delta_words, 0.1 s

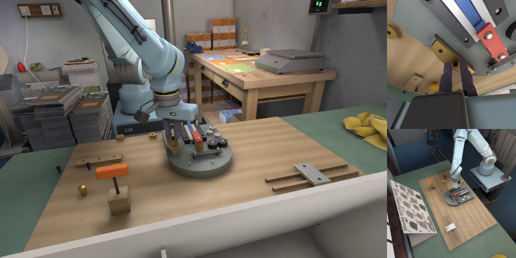R -75 271 527, 0 100 0, 93 0 -36, 15. Camera 349, -2 44 90, 100 4 0

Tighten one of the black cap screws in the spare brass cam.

R right 1 near 3 ccw 19
